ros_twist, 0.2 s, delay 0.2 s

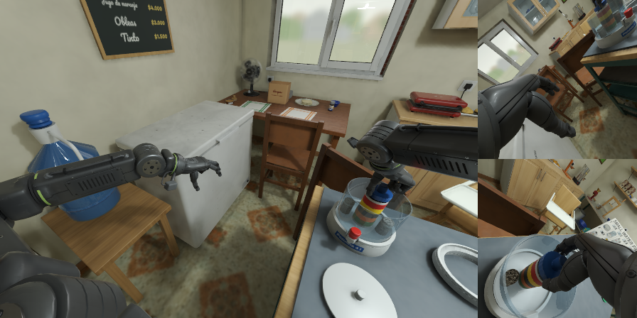R 633 -126 193, 0 -1 -100, 61 -79 1, 49, tips 12 7 104, 21 68 106, 5 69 106, -8 34 48, -18 34 43. L 458 350 159, 28 -12 -95, -87 39 -30, 72, tips 12 3 104, 20 -81 105, 5 -82 105, -9 -34 55, -18 -33 50. Base. Head 30 35. Camera 130 45 557, 71 40 -58, 50 -87 0

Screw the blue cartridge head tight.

right_twist: {linear: {x: -0.002, y: 0.003, z: 0.000}, angular: {x: 0.03, y: 0.02, z: 1.77}}
right_gripper: {position: 0.059}
right_thumb: {thumb_x: 0.000, thumb_y: -0.023, thumb_z: 0.000}
right_index: {index_x: 0.003, index_y: 0.029, index_z: -0.001}
right_middle: {middle_x: -0.001, middle_y: 0.029, middle_z: -0.001}
right_ring: {ring_x: 0.000, ring_y: 0.002, ring_z: 0.008}
right_little: {little_x: 0.000, little_y: 0.000, little_z: 0.000}
left_twist: {linear: {x: 0.000, y: 0.000, z: 0.000}, angular: {x: 0.00, y: 0.00, z: 0.00}}
left_gripper: {position: 0.072}
left_thumb: {thumb_x: 0.000, thumb_y: 0.000, thumb_z: 0.000}
left_index: {index_x: 0.000, index_y: 0.000, index_z: 0.000}
left_middle: {middle_x: 0.000, middle_y: 0.000, middle_z: 0.000}
left_ring: {ring_x: 0.000, ring_y: 0.000, ring_z: 0.000}
left_little: {little_x: 0.000, little_y: 0.000, little_z: 0.000}
cmd_vel: {linear: {x: 0.000, y: 0.000}, angular: {z: 0.00}}
head: {pan: 0.00, tilt: 0.00}
